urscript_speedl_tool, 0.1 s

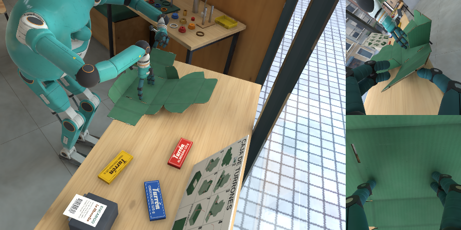R -44 940 1121, 11 99 -3, 35 -1 94, 111, tips 0 -65 146, 12 64 147, -12 63 146. L 7 870 1390, -6 28 -96, -54 80 27, 47, tips 0 33 130, 12 -31 131, -12 -31 131. Base. Camera 959, 7 70 71, 100 -10 0

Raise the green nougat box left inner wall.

speedl(in_tool([0.000, 0.000, 0.000, 0.00, 0.00, 0.00]), a=5) # right
rq_move(60) # right
set_thumb([0.000, 0.000, 0.000]) # right
set_index([0.000, 0.000, 0.000]) # right
set_middle([0.000, 0.000, 0.000]) # right
speedl(in_tool([0.084, -0.115, 0.054, 0.14, 0.17, 0.43]), a=5) # left
rq_move(161) # left
set_thumb([0.000, 0.000, 0.000]) # left
set_index([0.000, 0.000, 0.000]) # left
set_middle([0.000, 0.000, 0.000]) # left
set_base([0.000, 0.000, 0.00])
